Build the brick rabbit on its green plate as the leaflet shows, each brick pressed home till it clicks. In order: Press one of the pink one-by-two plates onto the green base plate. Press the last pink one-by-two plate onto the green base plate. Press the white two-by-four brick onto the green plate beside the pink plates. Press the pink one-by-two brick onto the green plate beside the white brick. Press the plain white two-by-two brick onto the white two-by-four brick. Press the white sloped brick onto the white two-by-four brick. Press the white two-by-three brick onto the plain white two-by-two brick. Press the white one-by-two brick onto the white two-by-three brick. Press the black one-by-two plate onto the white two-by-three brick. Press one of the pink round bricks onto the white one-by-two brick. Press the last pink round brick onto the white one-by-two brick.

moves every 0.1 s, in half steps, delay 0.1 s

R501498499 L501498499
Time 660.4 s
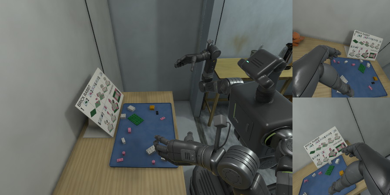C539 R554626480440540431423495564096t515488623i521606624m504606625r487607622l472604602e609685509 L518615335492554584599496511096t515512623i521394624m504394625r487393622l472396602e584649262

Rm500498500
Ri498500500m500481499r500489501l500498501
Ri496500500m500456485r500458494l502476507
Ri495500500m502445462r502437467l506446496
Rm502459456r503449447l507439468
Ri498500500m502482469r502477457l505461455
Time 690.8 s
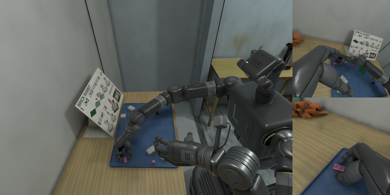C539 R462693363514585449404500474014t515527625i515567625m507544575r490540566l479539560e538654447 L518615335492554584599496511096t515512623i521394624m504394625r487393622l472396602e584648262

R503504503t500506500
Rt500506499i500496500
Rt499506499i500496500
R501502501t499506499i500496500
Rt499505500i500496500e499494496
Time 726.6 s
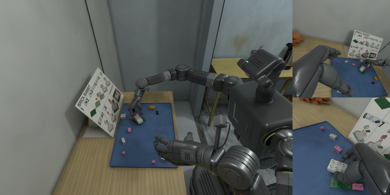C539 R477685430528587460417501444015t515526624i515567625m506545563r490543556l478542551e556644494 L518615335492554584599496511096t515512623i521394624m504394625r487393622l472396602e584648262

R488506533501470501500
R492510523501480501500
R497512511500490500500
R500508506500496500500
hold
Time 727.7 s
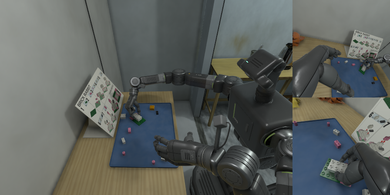C539 R474688436535587466430500429015t514526624i515567625m506545563r490543556l478542551e549647484 L518615335492554584599496511096t515512623i521394624m504394625r487393622l472396602e584648262

R506506500
R504504501497498500500
R503502500
R503504500
R503506500
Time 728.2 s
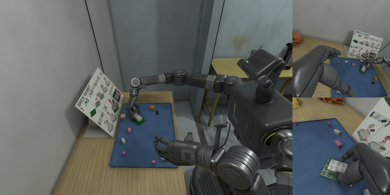C539 R475689436535587465430499428015t514526624i515567625m506545563r490543556l478542551e549648484 L518615335492554584599496511096t515512623i521394624m504394625r487393622l472396602e584648262

R503510500
R503512500
R501516501
hold
hold
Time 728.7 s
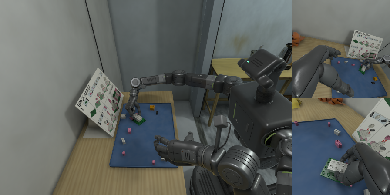C539 R475689436534587464430498428015t515526624i515566625m506545563r490543556l478542551e549648484 L518615335492554584599496511096t515512623i521394624m504394625r487393622l472396602e584648262

R504514501
hold
hold
R504510501501502499500
R506504500
R506500500503504500500
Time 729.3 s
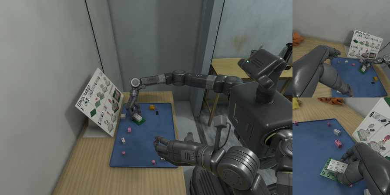C539 R475689436534587464430498429015t514526624i515566625m506545563r490543556l478542551e549648484 L518615335493554584599496511096t515512623i521394624m504394625r487393622l472396602e584649262

R507496499503504500500
R506496500
hold
R503498500
R503502500
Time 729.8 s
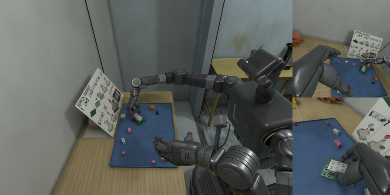C539 R475689436534587465429499430015t514526624i515566625m506545563r490543556l478542551e550648486 L518615335492554584599496511096t515512623i521394624m504394625r487393622l472396602e584648262

R503506500
R503506500
R501510501
R501512501
R503512503
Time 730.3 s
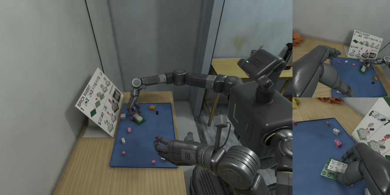C539 R475690436533587464429499430015t515526624i515566625m506545563r490543556l478542551e550648486 L518614335492554584599496511096t515512623i521394624m504394625r487393622l472396602e584648262

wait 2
R503508500t501511498i502490498
R503504500t499500500i500499500
R504500499t500499500i500501500
R504498499t500499500i500501500
R503492500t500498500i500502500
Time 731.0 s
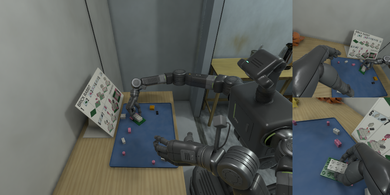C539 R475690436534587465429499430018t515524624i515568625m506545563r490543556l478542551e550648486 L518615335493554584599496511096t515512623i521394624m504394625r487393622l472396602e584648262

R503488500t500498500i500502500
R503484500501498501500t500497500i500503500
R504482501503496503500i500503500m500499503r500499502l500499501e497484500
R506472503509492508500m500500506r500497503l501497503
R509466506513486515500i500502500m500500506r500498506l500499504
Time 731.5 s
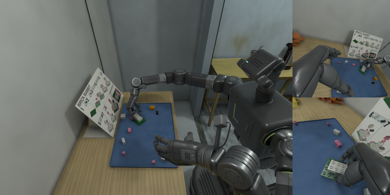C539 R475687436533588467430500429022t515521624i515572625m506544565r490542557l478541551e550645487 L518615335492554584599496511096t515512623i521394624m504394625r487393622l472396602e584649262

R510468507517482520500m500500506r500499504l500499503
R510480510520480522500m500499505r500500503l501500505
R510492507523478522500m500499504r500500502
R510498507521478524500r500500502l501500504
R510504507520478522500r500500502l500500502
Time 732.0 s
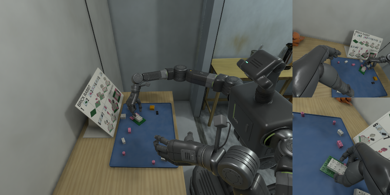C539 R477683438521597486442501418023t515520624i515574625m506543573r490540563l479539558e552641490 L518614335492554584599496511096t515512623i521394624m504394625r487393622l472396602e584649262

R510506510520480522500r500500502
R510506507520480520500r500500502
R510506507519482518500r500500502
R507506504513488513500
R506504503507494507500
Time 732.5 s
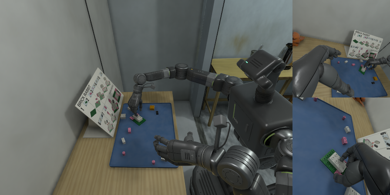C539 R478685441505600504456506410023t515520624i515574625m506543574r490540566l479539559e555640493 L518615335492554584599496511096t515512623i521394624m504394625r487393622l472396602e584649262

R504506501
R501510501
R503514503
R503520503500500500500
R504526507e501504501
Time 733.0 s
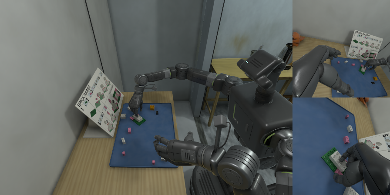C539 R478686441502600506457506410023t515520624i515572625m506543574r490540566l479539559e555641493 L518614335492554584599496511096t515512623i521394624m504394625r487393622l472396602e584649262

R503530508i499502501
R503530511i499503501
R503536511m500500501
R504536510
R506538511i500504501
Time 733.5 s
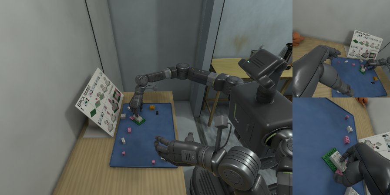C539 R478687441500600504457503410022t515520624i515572624m506543574r490540566l479539559e555641494 L519615335492554584599496511096t515512623i521394624m504394625r487393622l472396602e584649262

Ri500505502
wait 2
Ri500505502
hold
R503534508
R503524506
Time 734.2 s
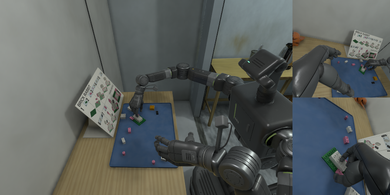C539 R478687441500600503457502410023t515520624i515573625m506543574r490540566l479539559e556641494 L519615335492554584599496511096t515512623i521394624m504394625r487393622l472396602e584649262

R500514503i500505501
R500506500i500505501
R501496499
R501488499i499506501
R501482496503498500500t501498500i499506500
